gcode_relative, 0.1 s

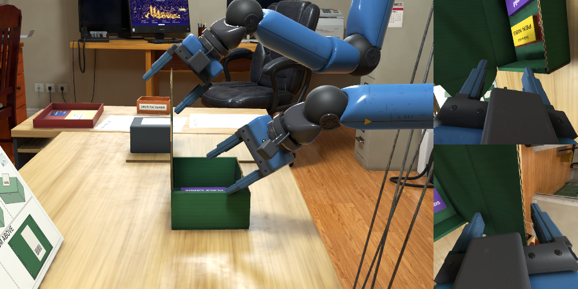R 585 -54 230, 72 2 -69, 69 1 72, 82. L 469 112 113, 72 -36 -60, -48 37 -79, 62. Base. Camera 542 1072 421, -6 -96 -26, -100 5 2

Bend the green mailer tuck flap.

T1 G91 G1 X0.4 Y-0.2 Z-0.1
T2 G91 G1 X0.0 Y0.0 Z0.0 A0.0 B0.0 C0.0 S63.7
